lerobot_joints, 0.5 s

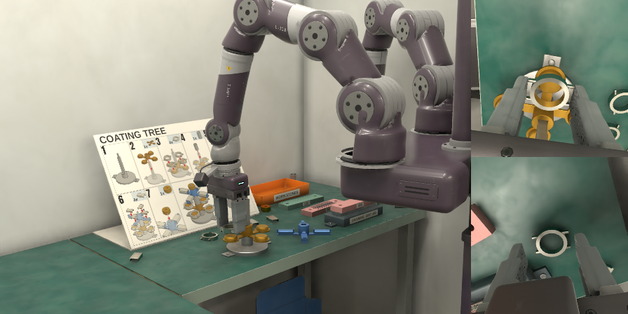R joints 34 33 33 107 -1 6 -6, 322 -367 48, 1 -1 -100, -47 -88 0, 56. L joints 1 35 25 104 11 17 -114, 409 181 73, -2 -6 -100, 98 -21 -1, 48. Torso joints 727. Base. Camera -443 1281 519, 59 -78 -20, -80 -60 -3
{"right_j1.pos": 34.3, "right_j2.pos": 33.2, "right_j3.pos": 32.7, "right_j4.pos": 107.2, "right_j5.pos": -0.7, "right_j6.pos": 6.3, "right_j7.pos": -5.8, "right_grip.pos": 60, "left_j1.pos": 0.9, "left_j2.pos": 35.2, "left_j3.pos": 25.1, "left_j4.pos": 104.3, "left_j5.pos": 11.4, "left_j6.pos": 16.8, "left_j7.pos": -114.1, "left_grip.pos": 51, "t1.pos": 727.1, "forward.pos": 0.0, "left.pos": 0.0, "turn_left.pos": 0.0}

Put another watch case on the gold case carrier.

{"right_j1.pos": 34.4, "right_j2.pos": 36.7, "right_j3.pos": 35.0, "right_j4.pos": 105.6, "right_j5.pos": -1.8, "right_j6.pos": 2.1, "right_j7.pos": -5.4, "right_grip.pos": 60, "left_j1.pos": 0.8, "left_j2.pos": 37.5, "left_j3.pos": 26.2, "left_j4.pos": 102.9, "left_j5.pos": 12.0, "left_j6.pos": 14.5, "left_j7.pos": -114.7, "left_grip.pos": 41, "t1.pos": 727.2, "forward.pos": 0.0, "left.pos": -0.1, "turn_left.pos": 0.0}
